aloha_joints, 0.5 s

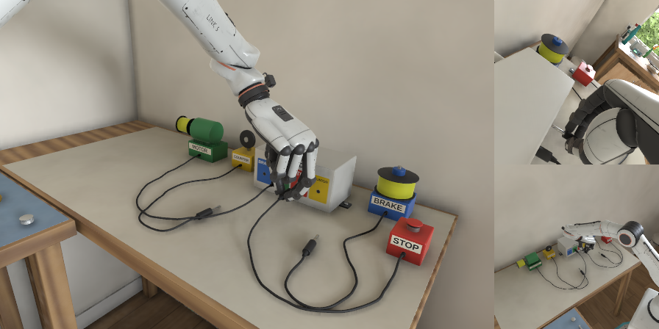R joints 5 46 74 -63 88 94, 691 -188 59, 0 0 -100, -33 -95 0, 6, tips 20 51 176, 34 79 178, 9 79 178, -15 61 80, -31 59 72. Torso joints 534. Base. Camera 28 -303 384, 88 27 -38, 31 -95 3
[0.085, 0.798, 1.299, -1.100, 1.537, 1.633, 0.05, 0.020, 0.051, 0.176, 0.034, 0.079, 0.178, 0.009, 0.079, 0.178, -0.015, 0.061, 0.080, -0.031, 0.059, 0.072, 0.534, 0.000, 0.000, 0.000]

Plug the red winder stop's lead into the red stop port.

[0.087, 0.809, 1.276, -1.103, 1.518, 1.616, 0.00, 0.026, 0.086, 0.161, 0.030, 0.063, 0.171, 0.008, 0.061, 0.169, -0.015, 0.062, 0.079, -0.030, 0.059, 0.073, 0.534, 0.000, 0.000, 0.000]
